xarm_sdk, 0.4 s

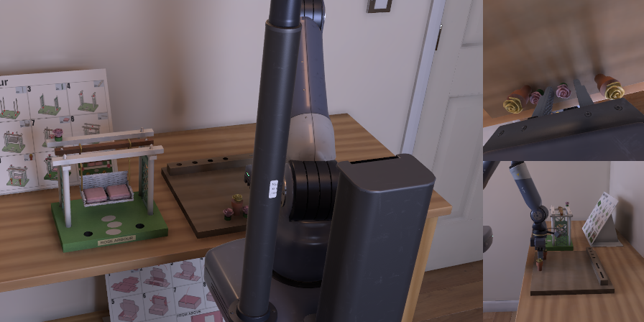R 425 -83 36, 0 0 -100, 1 -100 0, 41. Base. Camera -956 584 1021, 80 -34 -49, -35 -93 8
arm.set_servo_cartesian([425.0, -82.6, 35.9, -179.9, 0.1, 0.7])
arm.set_gripper_position(320)
base.move(0.0, 0.0, 0.0)

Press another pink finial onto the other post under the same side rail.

arm.set_servo_cartesian([424.3, -82.7, 36.4, -179.9, 0.0, 0.7])
arm.set_gripper_position(25)
base.move(0.2, -0.1, 0.0)
